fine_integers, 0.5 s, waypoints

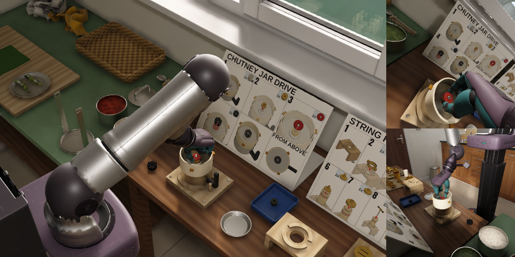R 524 170 118, 0 0 -100, 100 7 0, 12, tips 15 27 125, 15 64 126, 7 45 63, -10 43 56, -22 41 51. Base. Camera -172 -655 1313, 45 55 -71, 77 -64 0
52422,16969,11813,-21390,-22998,-7,1222,1467,2687,12466,1501,6366,12597,658,4452,6293,-965,4261,5596,-2171,4133,5088,0,0,0

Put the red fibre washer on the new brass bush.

52430,16954,11786,-21392,-22994,-5,2564,1451,1698,12458,1498,7442,12594,658,4552,6594,-965,4261,5897,-2171,4133,5388,-18,-6,-1
